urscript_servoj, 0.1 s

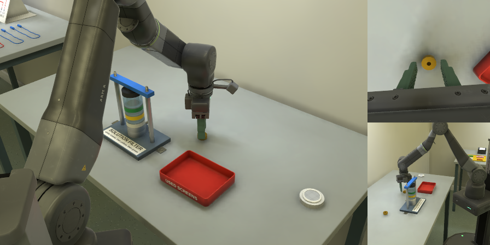R joints 34 47 81 0 52 -110, 470 -351 33, 0 0 -100, -97 23 0, 44. Torso joints 457. Camera -444 -193 668, 83 -10 -55, -14 -99 -4
servoj([0.5851, 0.8204, 1.4096, -0.0030, 0.9126, -1.9204])
rq_move(152)
set_torso([0.457])

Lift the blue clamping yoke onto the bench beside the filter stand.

servoj([0.5581, 0.7529, 1.3836, -0.0021, 1.0079, -1.7808])
rq_move(159)
